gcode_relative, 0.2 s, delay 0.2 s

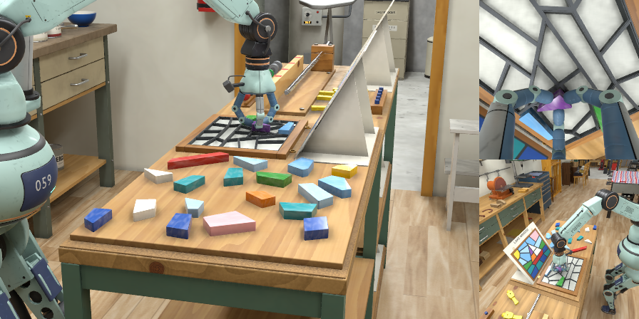R 452 401 37, 0 0 -100, -36 93 0, 19, tips 0 -18 132, 15 8 132, -16 8 132. Base. Camera 855 -1368 519, -23 93 -30, 97 25 0

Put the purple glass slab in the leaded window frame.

G91 G1 X-0.1 Y-0.2 Z-4.7 A0.0 B0.0 C0.0 S4.8
